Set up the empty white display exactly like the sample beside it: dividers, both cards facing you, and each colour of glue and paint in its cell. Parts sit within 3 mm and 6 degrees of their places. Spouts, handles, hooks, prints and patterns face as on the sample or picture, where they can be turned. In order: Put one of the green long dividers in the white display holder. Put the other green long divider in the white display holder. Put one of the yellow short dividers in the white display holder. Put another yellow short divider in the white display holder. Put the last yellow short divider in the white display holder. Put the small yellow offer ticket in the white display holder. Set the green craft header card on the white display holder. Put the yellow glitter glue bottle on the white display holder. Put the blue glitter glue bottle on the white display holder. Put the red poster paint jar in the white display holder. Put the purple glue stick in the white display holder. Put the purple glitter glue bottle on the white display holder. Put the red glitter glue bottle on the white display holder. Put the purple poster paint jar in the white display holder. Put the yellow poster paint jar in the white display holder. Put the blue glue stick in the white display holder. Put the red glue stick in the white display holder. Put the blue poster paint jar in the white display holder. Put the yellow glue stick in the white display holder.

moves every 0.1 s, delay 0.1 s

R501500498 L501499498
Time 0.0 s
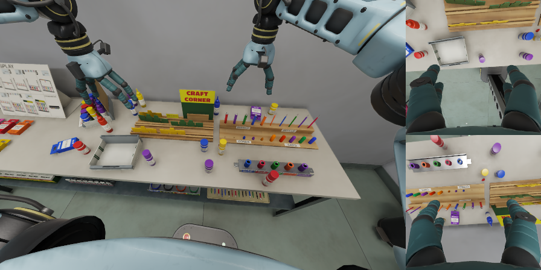C551 R539565354500600500401500514112t519434631i519566631m481566631r481434631e574523287 L429565336500600500599500486112t519566631i519434631m481434631r481566631e396508267

L499503496
L497509491
L492521482
L486534472
L481546464
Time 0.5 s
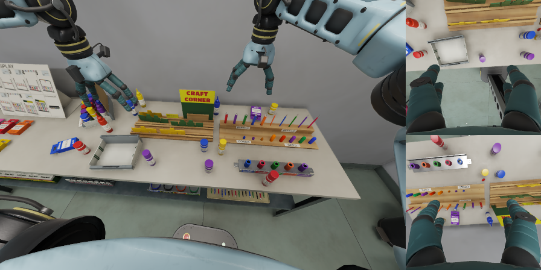C551 R539565354500600500401500515112t519434631i519566631m481566631r481434631e574523286 L428567334500600500599500486112t519566631i519434631m481434631r481566631e394509265

L479553458
L478557456e470537467
R501499499 L480558454e479526463
L481557455e490509463
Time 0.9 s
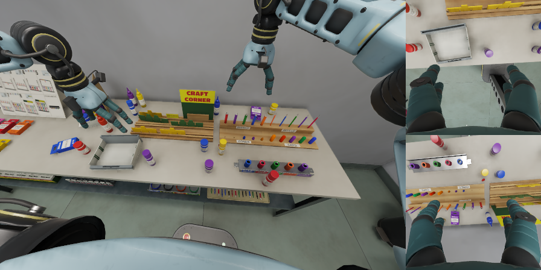C551 R539565354500600500401500515112t519434631i519566631m481566631r481434631e574523287 L422582323500600500599500486112t519566631i519434631m481434631r481566631e384520256

L481554456
L484545463
L487534471
L491522480
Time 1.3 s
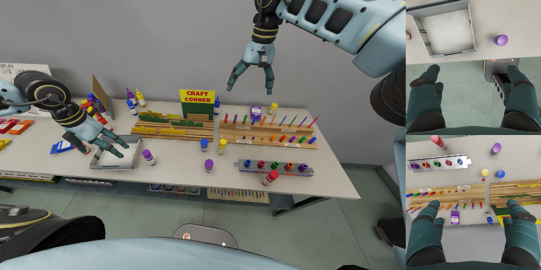C551 R539564354500600500401500515112t519434631i519566631m481566631r481434631e574523287 L416599311500600500599500485112t519566631i519434631m481434631r481566631e382521246

L495512488
L498506493
hold
hold
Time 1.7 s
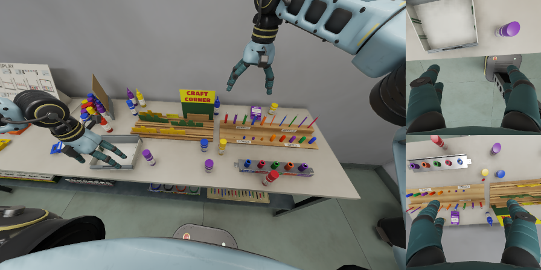C551 R539565354500600500401500515112t519434631i519566631m481566631r481434631e574523287 L414604306500600500599500486112t519566631i519434631m481434631r481566631e383519242

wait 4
L501499498
hold
hold
hold
Le498504501
Le491516497
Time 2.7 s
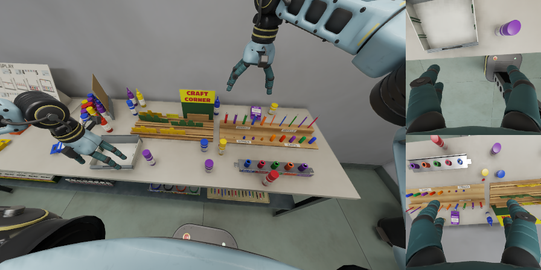C551 R539565354500600500401500515112t519434631i519566631m481566631r481434631e574523287 L414605306500600500599500486112t519566631i519434631m481434631r481566631e383519242

Le485531495
L501499498e483540494
Le484543496
Le486543497
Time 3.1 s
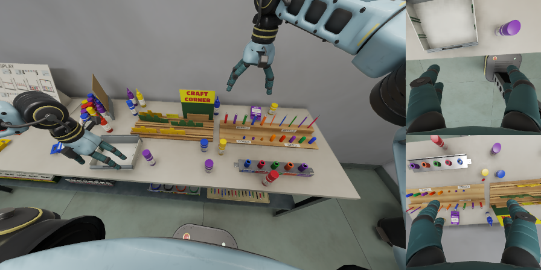C551 R539565354500600500401500515112t519434631i519566631m481566631r481434631e574523287 L414605305501600500599499486112t519566631i519434631m481434631r481566631e380526241

Le489540499
Le491538500
Le493534500
Le495531502
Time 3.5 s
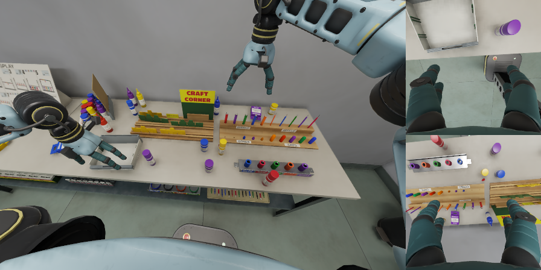C551 R539565354500600500401500515112t519434631i519566631m481566631r481434631e574523287 L414605305501600500599500486112t519566631i519434631m481434631r481566631e376538239

Le496529502
Le497528503
Le498524503
hold
